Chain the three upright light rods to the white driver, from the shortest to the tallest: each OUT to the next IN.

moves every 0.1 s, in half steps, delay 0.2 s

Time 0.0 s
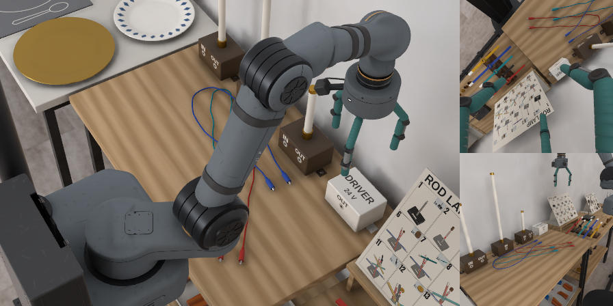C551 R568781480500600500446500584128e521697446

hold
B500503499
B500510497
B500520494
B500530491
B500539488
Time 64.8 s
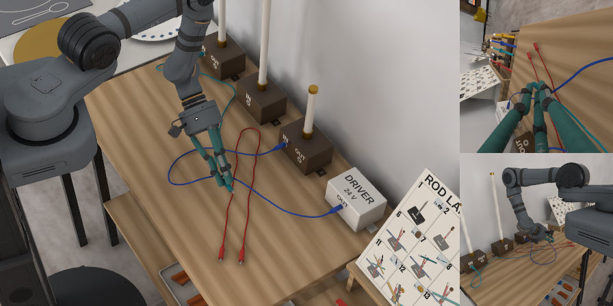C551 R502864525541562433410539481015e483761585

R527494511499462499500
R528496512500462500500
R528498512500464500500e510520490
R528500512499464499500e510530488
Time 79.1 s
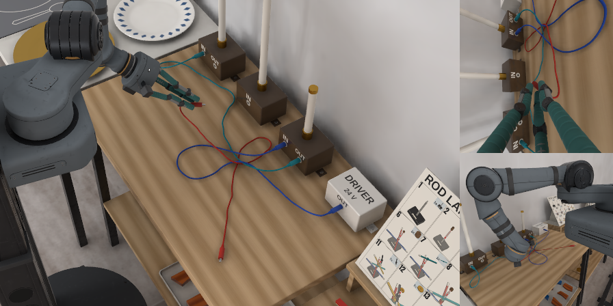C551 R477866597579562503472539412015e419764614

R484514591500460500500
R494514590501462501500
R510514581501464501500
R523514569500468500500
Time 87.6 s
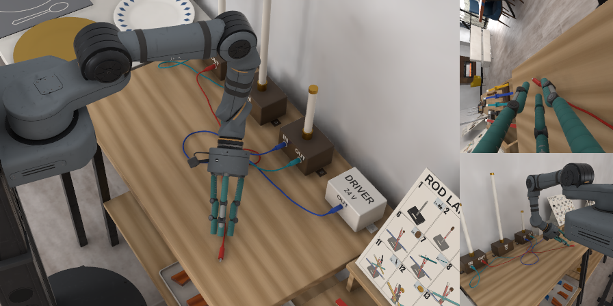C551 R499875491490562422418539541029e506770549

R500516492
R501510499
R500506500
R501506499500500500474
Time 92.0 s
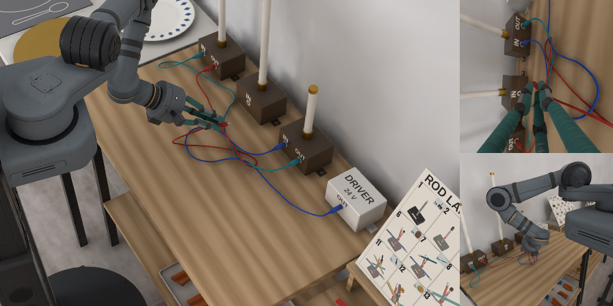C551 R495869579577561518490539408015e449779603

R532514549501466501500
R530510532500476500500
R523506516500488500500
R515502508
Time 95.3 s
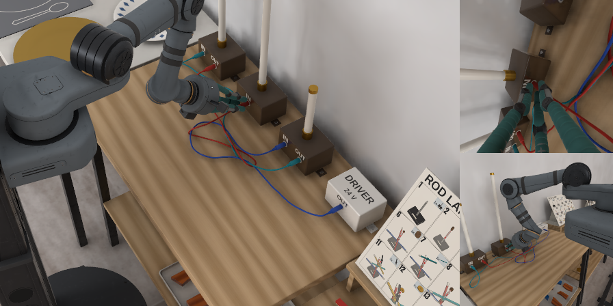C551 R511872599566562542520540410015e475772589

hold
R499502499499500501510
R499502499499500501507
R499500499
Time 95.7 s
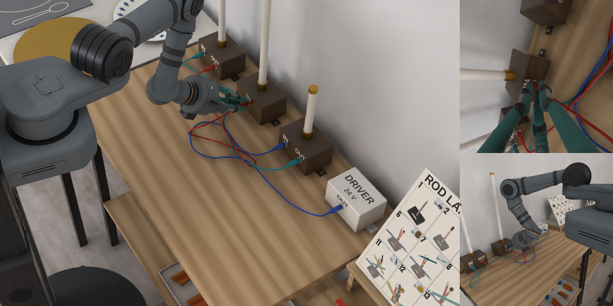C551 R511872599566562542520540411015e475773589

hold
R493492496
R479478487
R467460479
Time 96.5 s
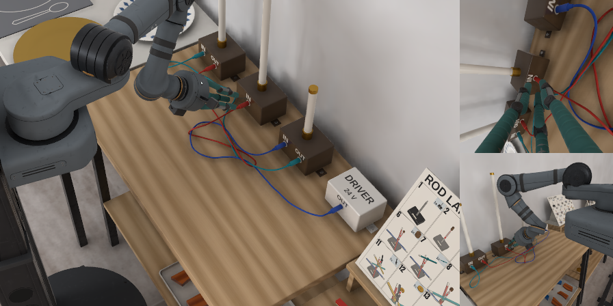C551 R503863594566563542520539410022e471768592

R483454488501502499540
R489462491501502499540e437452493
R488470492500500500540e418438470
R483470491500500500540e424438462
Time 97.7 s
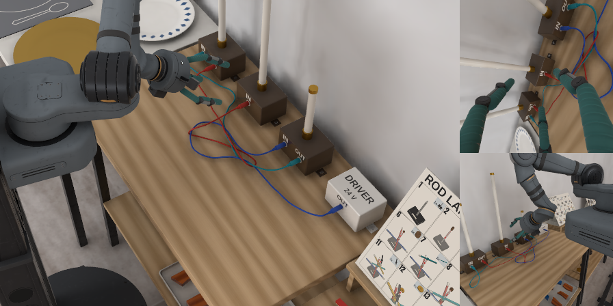C551 R494840588567562542520539410098e445740580

hold
hold
hold
hold
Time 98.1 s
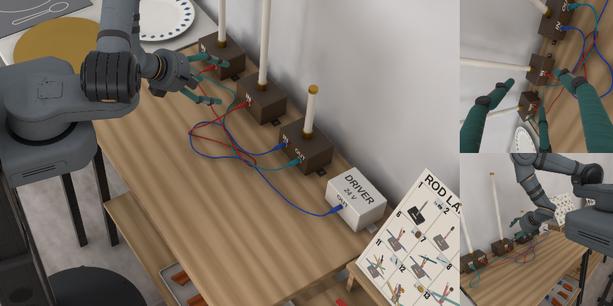C551 R494840588567562542520539410098e445739580

hold
hold
hold
hold
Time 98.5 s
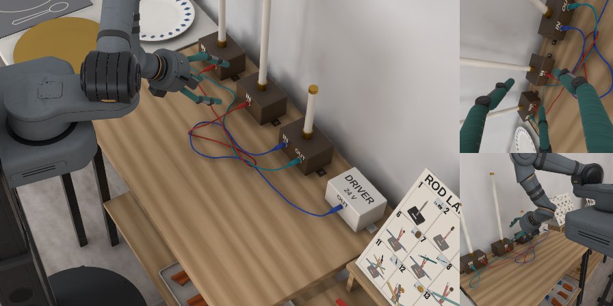C551 R494840588567562542520539410098e445740580

hold
hold
hold
hold
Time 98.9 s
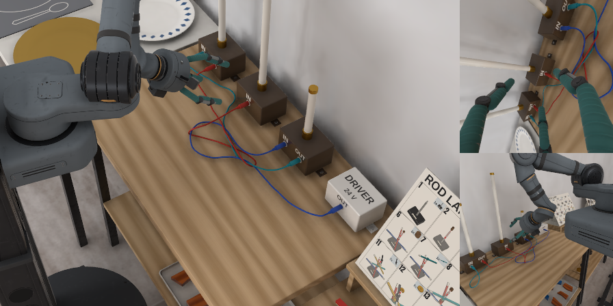C551 R494840588567562542520539410098e445740580

hold
hold
hold
hold
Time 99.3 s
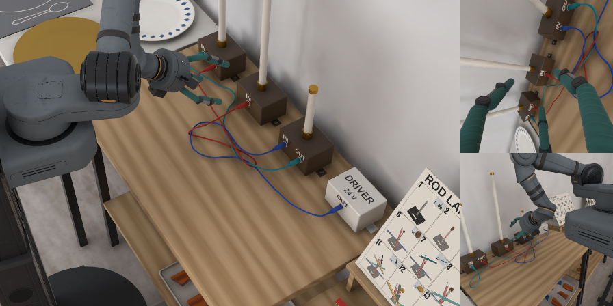C551 R494840588567562542520539410098e445740580

done
